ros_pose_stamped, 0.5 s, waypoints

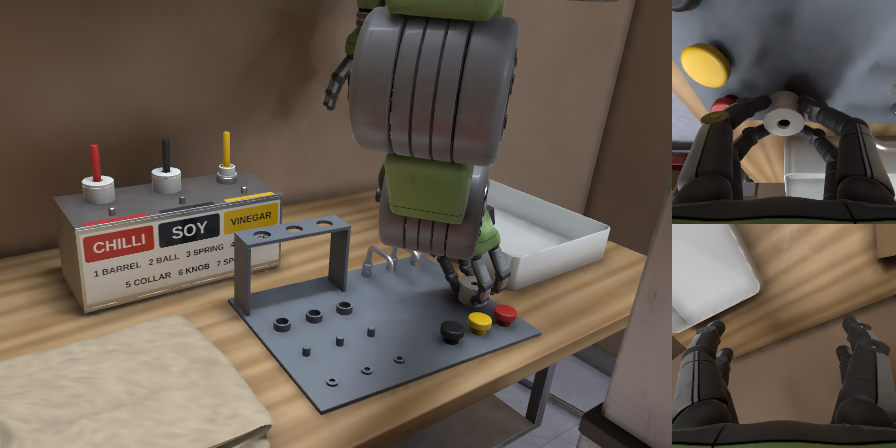R 718 -234 257, 0 0 -100, 39 92 0, 126, tips 18 -74 147, 18 74 147, -18 74 147, -18 -74 147. L 309 -171 39, -2 -30 -95, 100 -6 0, 27, tips 19 22 145, 18 -21 146, -18 -22 145, -18 22 145. Base. Camera -247 537 501, 74 -55 -39, -57 -82 6
right_pose: {position: {x: 0.7176, y: -0.2337, z: 0.2569}, orientation: {x: -0.197, y: -0.980, z: -0.002, w: 0.001}}
right_gripper: {position: 0.1261}
right_thumb: {thumb_x: 0.0184, thumb_y: -0.0738, thumb_z: 0.1467}
right_index: {index_x: 0.0184, index_y: 0.0737, index_z: 0.1467}
right_middle: {middle_x: -0.0184, middle_y: 0.0737, middle_z: 0.1467}
right_ring: {ring_x: -0.0184, ring_y: -0.0737, ring_z: 0.1467}
left_pose: {position: {x: 0.3087, y: -0.1710, z: 0.0393}, orientation: {x: 0.718, y: 0.679, z: -0.110, w: 0.103}}
left_gripper: {position: 0.0270}
left_thumb: {thumb_x: 0.0189, thumb_y: 0.0215, thumb_z: 0.1452}
left_index: {index_x: 0.0184, index_y: -0.0215, index_z: 0.1455}
left_middle: {middle_x: -0.0184, middle_y: -0.0215, middle_z: 0.1452}
left_ring: {ring_x: -0.0184, ring_y: 0.0222, ring_z: 0.1453}
base: {forward: 0.0000, left: 0.0000, turn_left: 0.000}

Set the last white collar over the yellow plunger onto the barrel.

right_pose: {position: {x: 0.7175, y: -0.2334, z: 0.2572}, orientation: {x: -0.197, y: -0.980, z: -0.001, w: 0.001}}
left_pose: {position: {x: 0.4205, y: -0.0896, z: 0.1608}, orientation: {x: 0.580, y: 0.800, z: -0.091, w: 0.121}}
left_gripper: {position: 0.0120}
left_thumb: {thumb_x: 0.0185, thumb_y: 0.0022, thumb_z: 0.1370}
left_index: {index_x: 0.0184, index_y: 0.0073, index_z: 0.1324}
left_middle: {middle_x: -0.0184, middle_y: 0.0064, middle_z: 0.1334}
left_ring: {ring_x: -0.0184, ring_y: -0.0062, ring_z: 0.1329}
base: {forward: 0.0001, left: 0.0000, turn_left: 0.000}
